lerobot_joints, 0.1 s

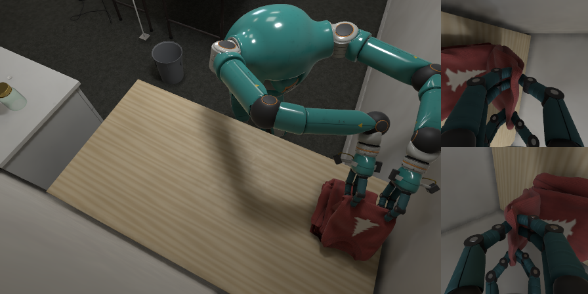R joints 135 27 -83 72 58 -94 -76, 677 23 200, 70 -29 -65, -54 39 -75, 5, tips 0 -12 144, 12 10 145, -12 10 145. L joints 117 62 -68 81 -95 52 14, 739 99 205, 62 -44 -66, 53 -39 76, 4, tips 0 11 145, 12 -9 146, -12 -11 146. Torso joints 340. Base. Camera 772 -418 950, -43 11 -90, 23 97 1
{"right_j1.pos": 135.0, "right_j2.pos": 26.8, "right_j3.pos": -83.2, "right_j4.pos": 72.4, "right_j5.pos": 57.6, "right_j6.pos": -94.5, "right_j7.pos": -76.2, "right_grip.pos": 4, "right_thumb_x.pos": 0.0, "right_thumb_y.pos": -11.8, "right_thumb_z.pos": 144.2, "right_index_x.pos": 11.5, "right_index_y.pos": 10.0, "right_index_z.pos": 145.2, "right_middle_x.pos": -11.5, "right_middle_y.pos": 10.4, "right_middle_z.pos": 145.2, "left_j1.pos": 117.2, "left_j2.pos": 61.8, "left_j3.pos": -68.0, "left_j4.pos": 81.3, "left_j5.pos": -94.9, "left_j6.pos": 51.5, "left_j7.pos": 14.1, "left_grip.pos": 3, "left_thumb_x.pos": 0.0, "left_thumb_y.pos": 11.3, "left_thumb_z.pos": 144.7, "left_index_x.pos": 11.5, "left_index_y.pos": -9.3, "left_index_z.pos": 145.8, "left_middle_x.pos": -11.5, "left_middle_y.pos": -10.5, "left_middle_z.pos": 146.0, "t1.pos": 340.3, "forward.pos": 0.0, "left.pos": 0.0, "turn_left.pos": 0.0}

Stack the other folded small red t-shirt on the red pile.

{"right_j1.pos": 134.5, "right_j2.pos": 25.9, "right_j3.pos": -83.1, "right_j4.pos": 73.9, "right_j5.pos": 57.5, "right_j6.pos": -95.5, "right_j7.pos": -74.2, "right_grip.pos": 0, "right_thumb_x.pos": 0.0, "right_thumb_y.pos": -4.2, "right_thumb_z.pos": 140.7, "right_index_x.pos": 11.5, "right_index_y.pos": 5.3, "right_index_z.pos": 143.3, "right_middle_x.pos": -11.5, "right_middle_y.pos": 6.1, "right_middle_z.pos": 143.7, "left_j1.pos": 116.0, "left_j2.pos": 64.3, "left_j3.pos": -68.1, "left_j4.pos": 84.9, "left_j5.pos": -95.5, "left_j6.pos": 51.2, "left_j7.pos": 15.5, "left_grip.pos": 0, "left_thumb_x.pos": 0.0, "left_thumb_y.pos": 2.7, "left_thumb_z.pos": 141.0, "left_index_x.pos": 11.5, "left_index_y.pos": -3.3, "left_index_z.pos": 143.3, "left_middle_x.pos": -11.5, "left_middle_y.pos": -5.1, "left_middle_z.pos": 143.5, "t1.pos": 340.3, "forward.pos": 0.1, "left.pos": -0.1, "turn_left.pos": 0.0}
